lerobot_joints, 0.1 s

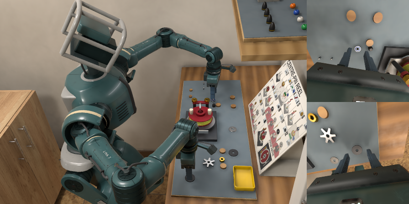R joints 103 53 -105 121 -86 82 -113, 386 -199 61, 1 0 -100, -1 -100 0, 53. L joints 91 55 -91 97 91 -89 32, 479 282 57, 0 -1 -100, -17 -98 1, 38. Torso joints 291. Base. Camera 452 -965 976, -17 78 -60, 99 13 -11
{"right_j1.pos": 103.1, "right_j2.pos": 52.9, "right_j3.pos": -104.8, "right_j4.pos": 121.0, "right_j5.pos": -85.8, "right_j6.pos": 82.1, "right_j7.pos": -112.8, "right_grip.pos": 48, "left_j1.pos": 91.0, "left_j2.pos": 54.9, "left_j3.pos": -91.5, "left_j4.pos": 97.1, "left_j5.pos": 91.1, "left_j6.pos": -89.0, "left_j7.pos": 32.2, "left_grip.pos": 35, "t1.pos": 291.1, "forward.pos": 0.0, "left.pos": 0.0, "turn_left.pos": 0.0}

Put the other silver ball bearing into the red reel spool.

{"right_j1.pos": 103.1, "right_j2.pos": 53.0, "right_j3.pos": -104.8, "right_j4.pos": 121.0, "right_j5.pos": -85.8, "right_j6.pos": 82.1, "right_j7.pos": -112.9, "right_grip.pos": 48, "left_j1.pos": 88.9, "left_j2.pos": 55.0, "left_j3.pos": -92.0, "left_j4.pos": 97.3, "left_j5.pos": 89.6, "left_j6.pos": -86.9, "left_j7.pos": 32.3, "left_grip.pos": 35, "t1.pos": 291.1, "forward.pos": -0.2, "left.pos": -0.2, "turn_left.pos": 0.0}
